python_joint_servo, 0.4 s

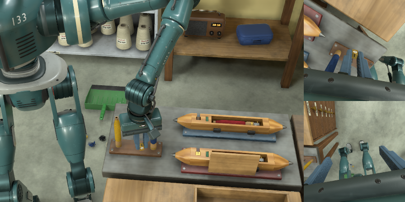R joints 114 27 -89 99 -67 98 -106, 410 -72 322, 0 0 -100, 0 -100 0, 110. L joints -39 117 16 121 95 -58 44, 358 346 99, 0 1 -100, 2 -100 -1, 13. Torso joints 389. Base. Camera 1151 209 1083, -69 15 -71, 20 98 0
right.servo_j([1.982, 0.471, -1.546, 1.729, -1.171, 1.716, -1.849])
right.gripper.move(0.110)
left.servo_j([-0.683, 2.044, 0.284, 2.119, 1.664, -1.011, 0.775])
left.gripper.move(0.013)
torso.move(0.389)
base.move(0.000, 0.000, 0.000)

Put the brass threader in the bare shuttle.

left.servo_j([-0.522, 2.034, 0.270, 2.137, 1.762, -1.123, 1.046])
left.gripper.move(0.000)
